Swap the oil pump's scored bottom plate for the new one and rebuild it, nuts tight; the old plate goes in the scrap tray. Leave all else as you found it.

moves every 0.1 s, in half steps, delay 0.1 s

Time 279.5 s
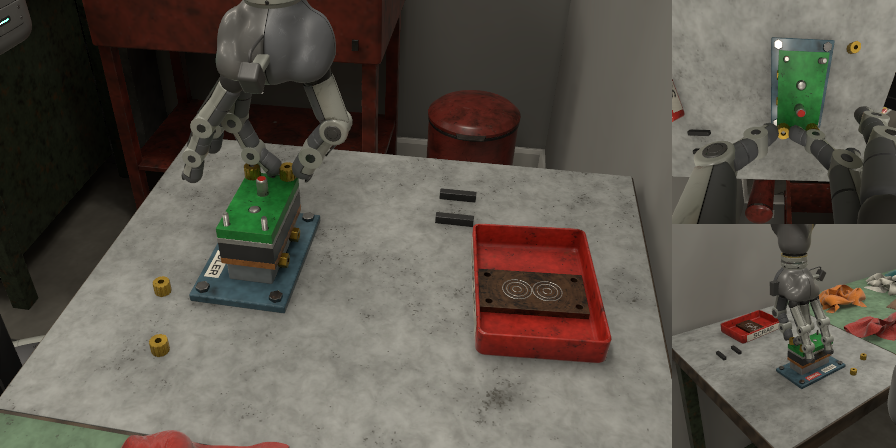C537 R488601418500600500405500531011t500481675i530595676m500515677r470596676e420463398

R500500500500606500500
R500500500500606500500
R500500500500606500500
R500500500500608500500
R500500500500608500500i500499500m500487495r500499500
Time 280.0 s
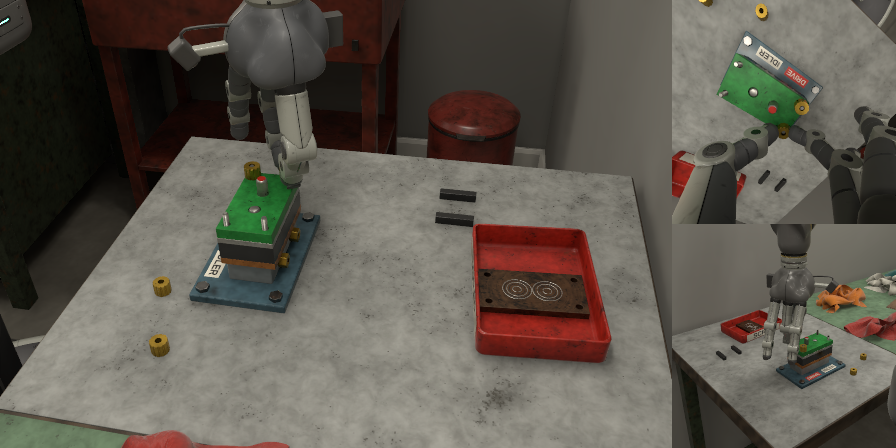C537 R488601418500600500478500597011t500481675i530595676m500515677r470596676e422459407

R500500500500576500500t500504498m500494498
R500498500t500499500i500501500m500501500r500501500
R498496500500472500500t500498500i500501500m500501500r500501500
R498494500500422500500t500497500m500502500
R500498500500398500500m500502500
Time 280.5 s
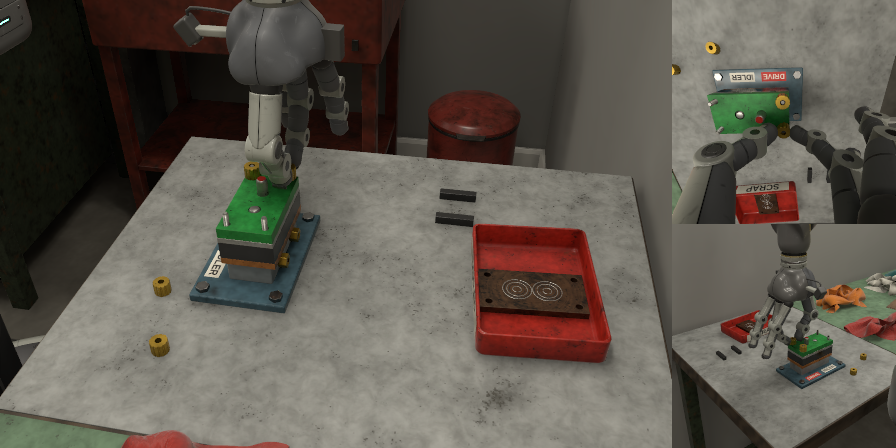C537 R488601418500600500523500597015t500479675i530596676m500517678r470596676e422458411

R500504498500390500500
R500506498500390500500i500503498m500502500r500503498
R500502500500392500500t500499500i500516491m500502500r500515491
R500500500500394500500t500504501i500529481m500497501r500528481
R500500500500394500500
